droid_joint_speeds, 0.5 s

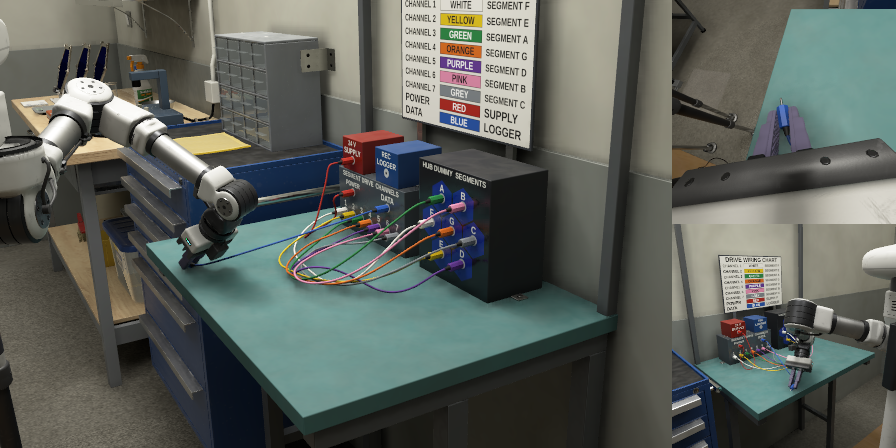R joints -81 109 112 124 93 106 -171, 494 284 16, -47 54 -70, 75 66 1, 14. Torso joints 604. Base. Camera 569 -1188 563, 15 94 -32, 98 -17 -4

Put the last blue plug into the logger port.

[-0.03, 0.19, -0.28, 0.05, 0.09, 0.01, 0.53, 1.00, -0.002, 0.000, 0.000, 0.000]
